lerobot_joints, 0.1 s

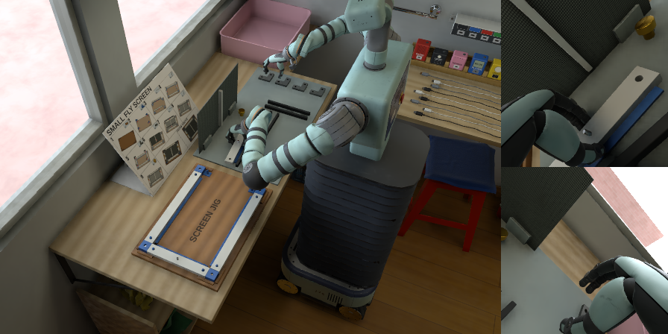R joints 39 69 -50 126 51 -80 93, 461 -249 127, 10 0 -99, 99 0 10, 47, tips 12 10 104, 18 69 105, 3 69 105. L joints 44 35 -63 106 44 -96 105, 459 86 25, -1 -1 -100, -100 -3 1, 28, tips 13 -19 104, 17 -60 105, 3 -59 105. Torso joints 289. Base. Camera -162 1263 1384, 29 -60 -75, -90 -43 0
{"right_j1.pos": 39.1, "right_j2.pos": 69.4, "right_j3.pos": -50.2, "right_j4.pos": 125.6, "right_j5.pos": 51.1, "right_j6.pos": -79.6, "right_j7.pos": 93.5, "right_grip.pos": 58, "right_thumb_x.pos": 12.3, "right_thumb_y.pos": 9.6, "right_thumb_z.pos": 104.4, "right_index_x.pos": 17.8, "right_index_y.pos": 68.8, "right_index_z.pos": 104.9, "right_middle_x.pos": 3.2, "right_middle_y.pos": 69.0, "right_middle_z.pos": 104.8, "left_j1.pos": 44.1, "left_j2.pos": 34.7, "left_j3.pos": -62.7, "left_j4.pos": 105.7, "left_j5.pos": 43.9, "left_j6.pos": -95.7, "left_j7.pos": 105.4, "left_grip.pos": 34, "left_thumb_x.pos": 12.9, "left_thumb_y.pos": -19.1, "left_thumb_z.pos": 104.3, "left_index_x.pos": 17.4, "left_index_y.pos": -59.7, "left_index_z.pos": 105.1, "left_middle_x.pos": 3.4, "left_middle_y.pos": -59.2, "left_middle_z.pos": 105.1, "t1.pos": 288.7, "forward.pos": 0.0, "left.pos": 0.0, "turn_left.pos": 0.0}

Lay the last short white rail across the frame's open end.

{"right_j1.pos": 39.1, "right_j2.pos": 69.4, "right_j3.pos": -50.2, "right_j4.pos": 125.6, "right_j5.pos": 51.1, "right_j6.pos": -79.6, "right_j7.pos": 93.5, "right_grip.pos": 58, "right_thumb_x.pos": 12.3, "right_thumb_y.pos": 9.3, "right_thumb_z.pos": 104.4, "right_index_x.pos": 17.7, "right_index_y.pos": 69.0, "right_index_z.pos": 104.9, "right_middle_x.pos": 3.3, "right_middle_y.pos": 69.1, "right_middle_z.pos": 104.8, "left_j1.pos": 45.1, "left_j2.pos": 36.3, "left_j3.pos": -60.9, "left_j4.pos": 109.0, "left_j5.pos": 47.4, "left_j6.pos": -98.0, "left_j7.pos": 104.4, "left_grip.pos": 16, "left_thumb_x.pos": 13.9, "left_thumb_y.pos": -33.1, "left_thumb_z.pos": 101.3, "left_index_x.pos": 17.4, "left_index_y.pos": -49.7, "left_index_z.pos": 103.1, "left_middle_x.pos": 3.4, "left_middle_y.pos": -53.2, "left_middle_z.pos": 104.1, "t1.pos": 288.7, "forward.pos": 0.0, "left.pos": 0.1, "turn_left.pos": 0.0}
